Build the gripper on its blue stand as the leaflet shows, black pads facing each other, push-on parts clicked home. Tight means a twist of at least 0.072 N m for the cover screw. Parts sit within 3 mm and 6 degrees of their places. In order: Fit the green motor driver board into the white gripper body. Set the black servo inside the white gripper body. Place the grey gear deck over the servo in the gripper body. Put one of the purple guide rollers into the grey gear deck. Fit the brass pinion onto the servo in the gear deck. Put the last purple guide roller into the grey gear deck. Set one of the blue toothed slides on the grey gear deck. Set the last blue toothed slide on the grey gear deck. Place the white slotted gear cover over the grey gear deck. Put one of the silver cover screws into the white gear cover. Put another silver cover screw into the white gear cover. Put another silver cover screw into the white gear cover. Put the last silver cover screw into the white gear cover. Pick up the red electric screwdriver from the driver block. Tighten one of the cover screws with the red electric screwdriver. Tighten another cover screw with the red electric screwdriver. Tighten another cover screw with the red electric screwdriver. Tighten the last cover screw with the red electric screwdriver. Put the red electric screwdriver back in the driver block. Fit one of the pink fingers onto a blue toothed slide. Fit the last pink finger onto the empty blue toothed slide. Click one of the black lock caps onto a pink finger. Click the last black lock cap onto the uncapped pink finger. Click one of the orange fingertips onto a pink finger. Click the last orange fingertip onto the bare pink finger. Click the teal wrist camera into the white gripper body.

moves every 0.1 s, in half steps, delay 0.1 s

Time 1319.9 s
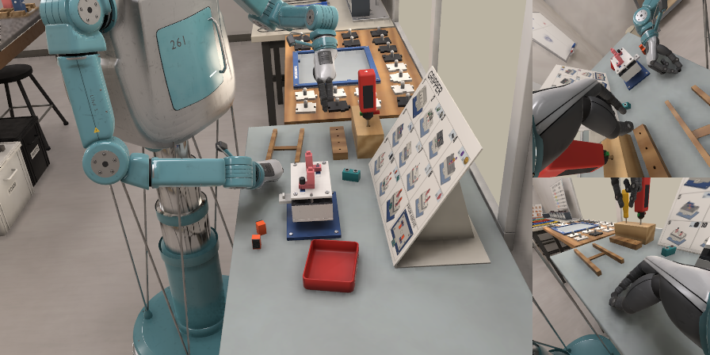C531 R479698579472571565592500539002t516533625i516558625m507543569e403646526 L524663611500600500495500600009t515470624i516436626m506456574e491623697

hold
R500502500
R500500500t499503499i500498499
Rt500501500i500499500
Rt500499500i500501500
Rt500498500i500501500
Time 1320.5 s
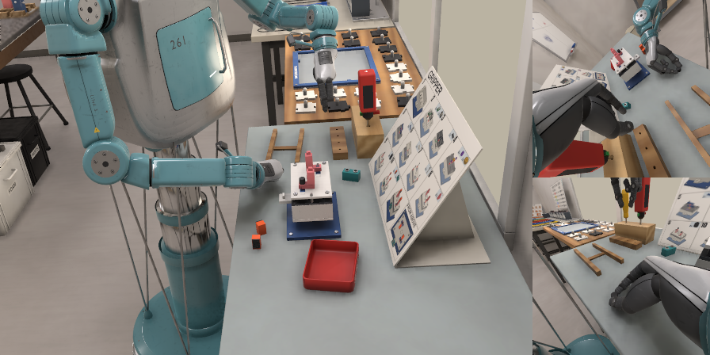C531 R479698579472571564592500539004t516532625i516559625m507543569e403646526 L524663611500600500495500600009t515470624i516436626m506456574e491623697

Rt500498500i500502500
Rt500497500i500503500
Rt500496500i499504500
Rt500496500
Rt500496500i500502500
Rt500498500
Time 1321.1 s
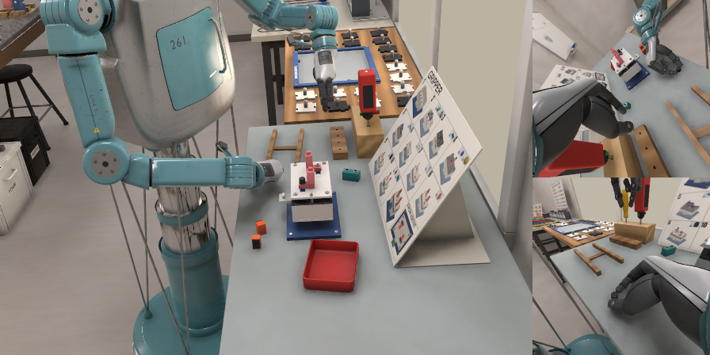C531 R479698579472571564592500539010t516528625i516562625m507543569e403646526 L524663611500600500495500600009t515470624i516436626m506456574e491623697

Rt501500500
Rt500501500
hold
Rt499502500i499501500m500500501
hold
R500496500t500501500 L502498499t500503500i499498500
R500482500i500501500 L510486493500498500500t500509500i499492500
R500468500498498499500t500498500i500503500m500500501 L522470485500496500500t500514500i499487500
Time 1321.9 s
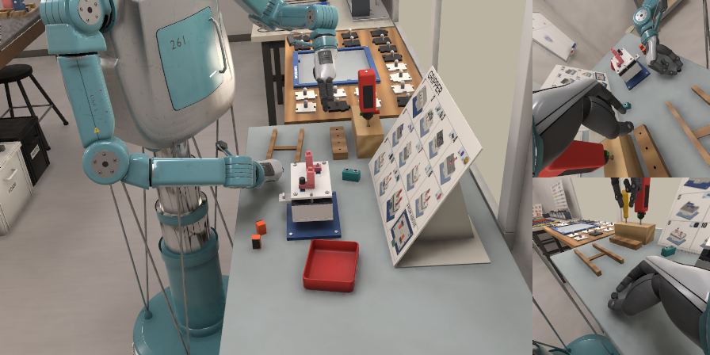C531 R479696579472571564592500539010t516529625i515563625m507543570e402646526 L525662610500600500495500600014t515473624i515433626m506456575e492623696

R501472502490490495500t499497500i500504500m500500502e501500496 L534458475500494500500t500515500i500484500
R501484502483484491500 L539452471500492500500
R499492504478480488500m500500502 L537452472500492500500t500506500
R497494505475478487500i500501500m500500502 L533458477500494500500
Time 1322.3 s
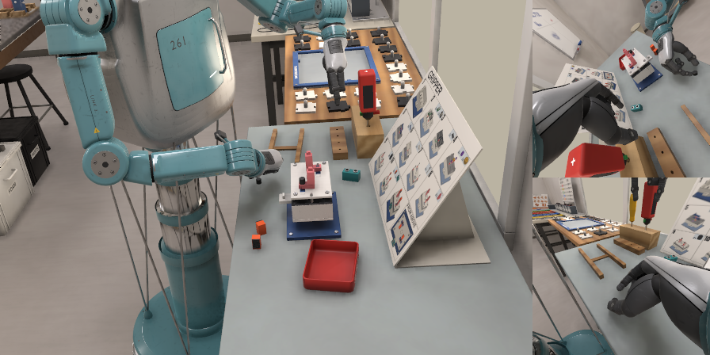C531 R479692580471580553587500548014t516526625i515567625m507543572e404646524 L532652604500600500489500599036t515488624i515418626m506456575e500623689

R497492505476478484500 L524468482500494500500
R497492505478478484500 L519476486
R497494505478478482500 L510486493500498500500
R497494505478478482500
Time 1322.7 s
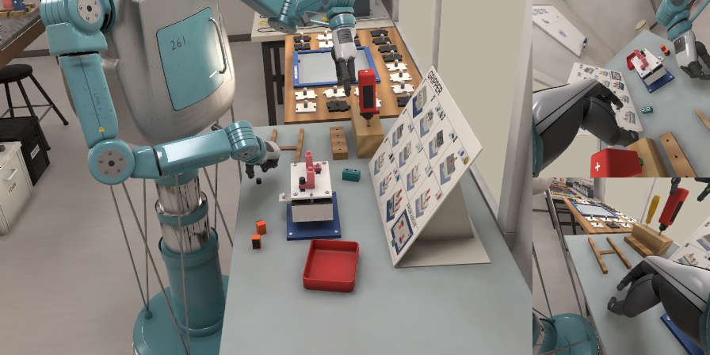C531 R478691580474591533578500562015t516526625i515568625m507543574e406645522 L536647601500600500487500599037t515489624i515418626m506456575e505623685

R495494506480478481500
R495494506481478481500
R495494506481478481500
R495494506481478479500
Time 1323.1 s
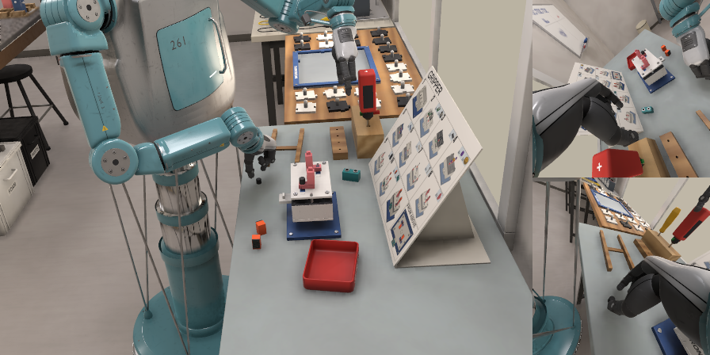C531 R478690580483597515567500574015t516526625i515568625m507543574e408644521 L536647601500600500487500599037t515489624i515418626m506456575e505623685

R495496504483478480500
R495498504486480481500
R497498503488484483500
R496502501491488486500
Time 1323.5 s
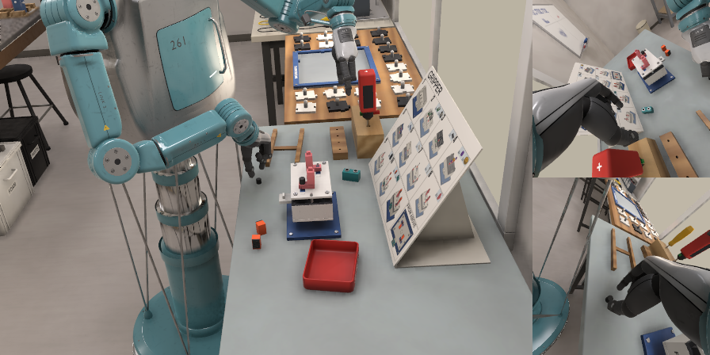C531 R477690581496600502556500583015t516526625i515568625m507543574e408644520 L536647601500600500487500599037t515489624i515418626m506456575e505623685

R498512501
R498522501499498498500
R498516501
R498506501
